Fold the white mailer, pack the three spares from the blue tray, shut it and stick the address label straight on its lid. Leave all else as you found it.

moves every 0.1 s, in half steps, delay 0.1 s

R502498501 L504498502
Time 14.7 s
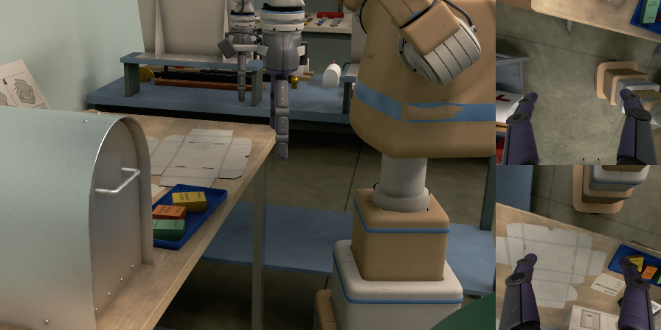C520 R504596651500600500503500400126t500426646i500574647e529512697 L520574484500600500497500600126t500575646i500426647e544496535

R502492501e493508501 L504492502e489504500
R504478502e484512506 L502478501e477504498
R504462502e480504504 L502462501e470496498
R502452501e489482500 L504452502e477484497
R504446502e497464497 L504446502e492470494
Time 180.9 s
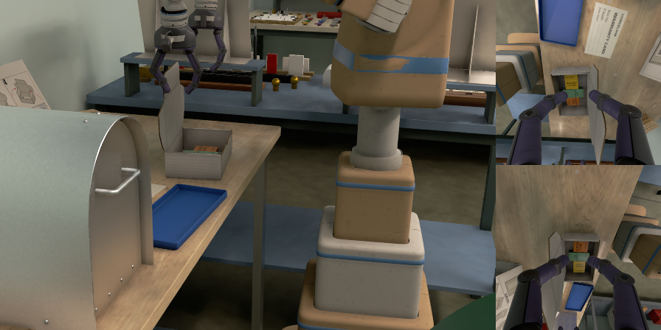C520 R477591696500599486600499491028t500477646i500522647e526511730 L466591629502599514400500509030t500524645i500477645e504511581

R447522496 L469522506t500484494i500524491
R473538497 L488540503t500496499i500506499
R494552499 L499554502t500505502i500493503
R504552502 L504550500
R506542501 L504540500
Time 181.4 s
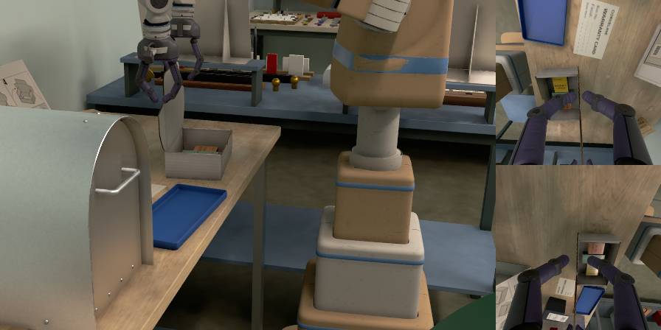C520 R464599695499599486600500491028t500477646i500522647e522521714 L458600631501599514400500509013t500516644i500487644e502518590

R506522501 L504520500500500500500
hold
hold
hold
hold
hold
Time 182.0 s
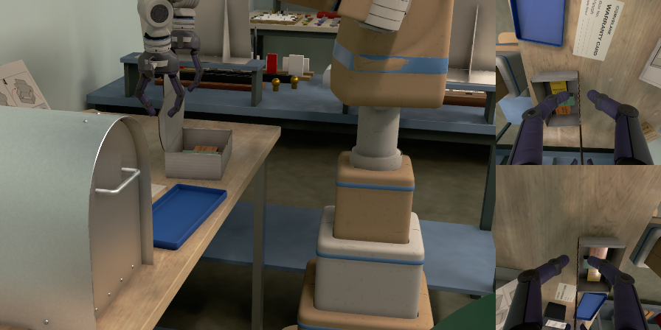C520 R464605696499599486600500491028t500477646i500522647e521525715 L458605631501599514400500509027t500522646i500478646e502521589

R511498500 L505496498
hold
hold
L505498498
hold
Rt500505500i500495500 Lt500495500i500505500
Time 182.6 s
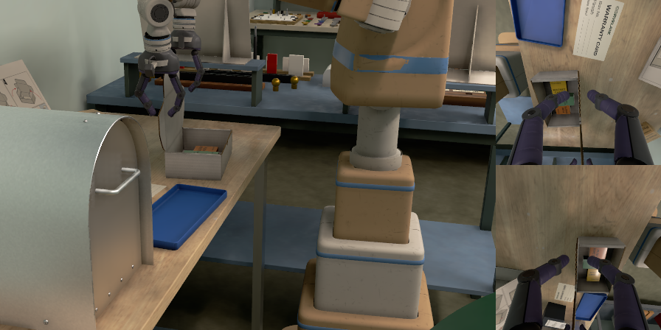C520 R464605696499599486600500491028t500477646i500522647e521524715 L458605631501599514400500509027t500522646i500478646e502521589

hold
Rt500505500i500495500 Lt500495500
Rt500505500i500495500 Lt500495500i500505500
Rt500505500i500495500 Lt500495500i500505500
Rt500505500i500495500 Lt500495500i500505500
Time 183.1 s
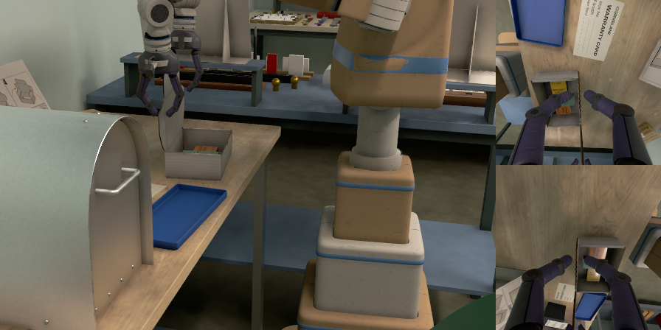C520 R464605696499599486600500491017t500483646i500516647e521524715 L458605631501599514400500509016t500516646i500483647e502521589

Rt500505500i500495500 Lt500495500i500505500
Rt500505500i500495500 Lt500495500i500505500
Rt500505500i500495500 Lt500495500i500505500
Rt500505500i500494500 Lt500495500i500505500
Rt500501500i500497500 Lt500499500i500501500
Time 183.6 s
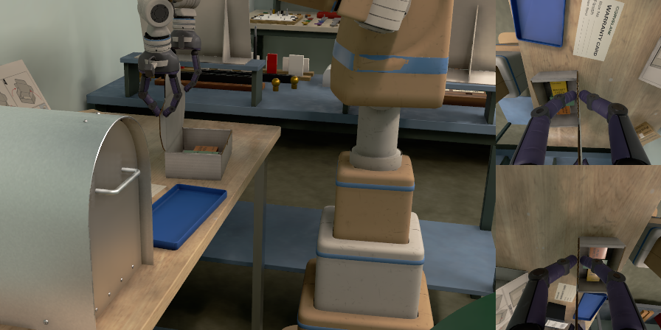C520 R464605696499599486600500491002t500491646i500509647e521524715 L458605631501599514400500509002t500509646i500490647e502521589

Rt500505497i500491496 Lt500495497i500509496
Rt500511494i500483491 Lt500490494i500517491
Rt500515492i500478487 Lt500486492i500522488
Ri500479488
R508496501500506500500 L507496499500494500500
R511496500499514497500 L509496500501486498500
R513498499500528496500t500514493 L512498499500472496500
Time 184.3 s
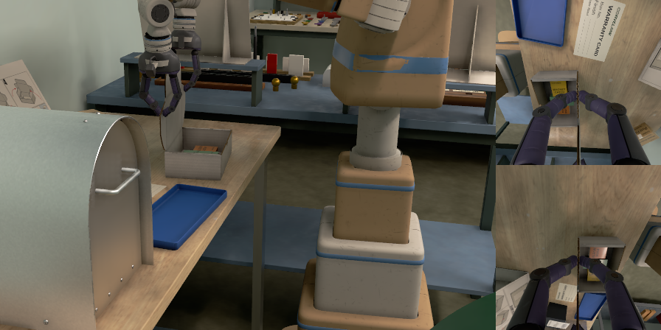C520 R464605696499599486599500488000t500493645i500507646e521524716 L459605631501599514400500506000t500506645i500492646e502521589

R519498497500544496500 L516498498498456495500
R525498494500564491500 L523498502500436491500
R526496490499578488500 L527496508500422489500
R527498484497586488500e500502511 L527498512499414487500e501506503
R525498478497588488500e502494510 L527498519499412487500e500500509
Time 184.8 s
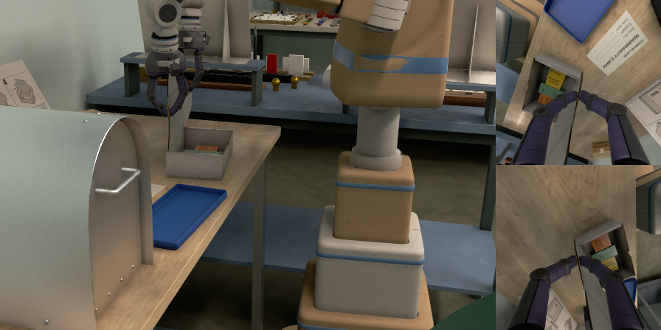C520 R468605694498599487578493438000t500493645i500507646e521525720 L463605631501599514412507453000t500507645i500493646e501523585

R527498475497592488500e501494503 L528498521499408487500e501502507
R526500472498592486500e500498500 L530500522499408487500e501502512
R524502471497586488500e500502496 L529502524499414487500e501502513
R523504473499580488500e499506497 L527504523500420489500e500506515
R526508476497568492500 L529508519501432492500e498512504
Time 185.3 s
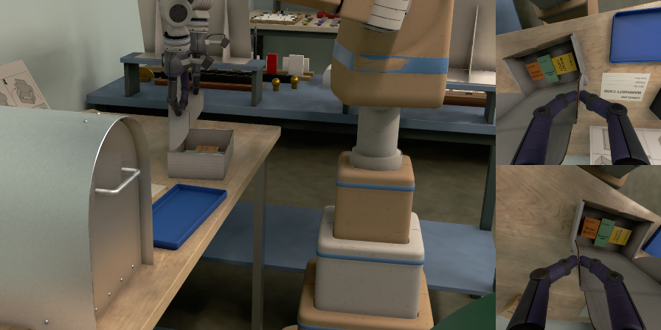C520 R474606688498599487505487401000t500493645i500507646e522523724 L469606636501599513478513403000t500507645i500494646e501523585

R532512483498548499500 L532512512501452498500
R537520490502524516500e507514553 L538520504503476517500
R542526495502504536500e513514569 L542526499503496537500
R545532496505496548500e514520563 L545534496504504550500
R545540496505496553500e507534538 L545542496504504554500
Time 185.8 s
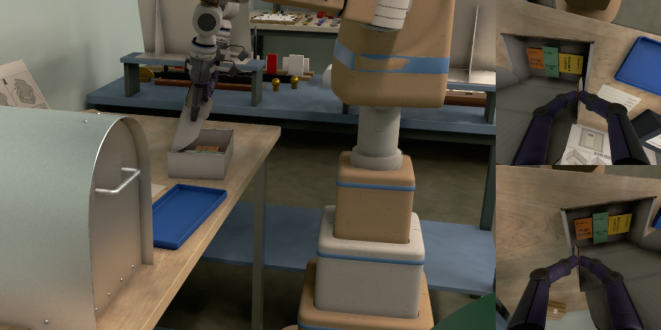C520 R482610685478597489479484404000t500493645i500507646e523526735 L478610638480597515504516401000t500507645i500493646e500525579

R541546496504498554500e498540510 L539548496505502553500
R537546497504498554500e493550486 L537550497505502553500e502538573
R532542497505498548500 L532546497505502548500e512528606
R526534496504498541500e487552450 L525538498504502541500e526528623
R518520495502498525500e491530461 L517524501502502525500e523522585
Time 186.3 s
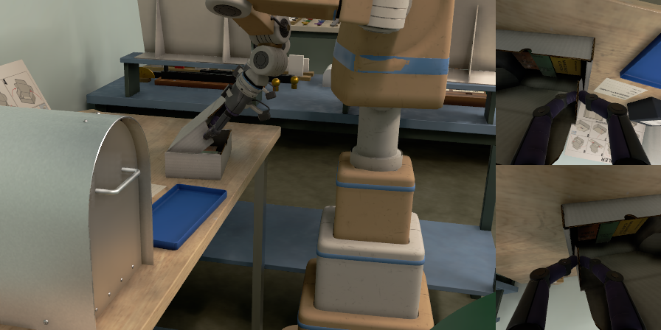C520 R490622685436576492489481402000t500493645i500507646e523538735 L485622637438576519493519402000t500507645i500493646e500533592

R508504497500500509500
hold
R502496496
hold
hold
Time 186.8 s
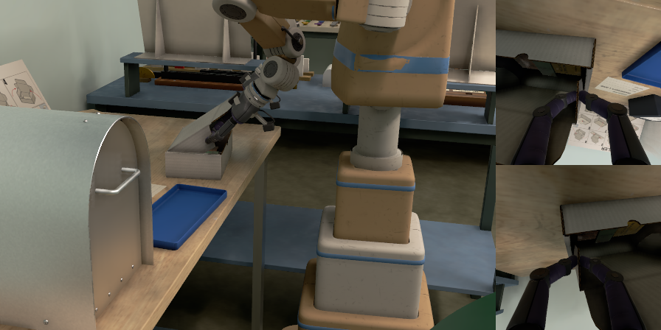C520 R491624684430571492491480402000t500493645i500507646e522542730 L486623638433571520492520402000t500507645i500493646e504536603

L503498499500500500500
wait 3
Lt500491496i500514493
Lt500497499i500504498
Lt500501500i500499500
Lt500503500i500497500
Lt500505500i500495500
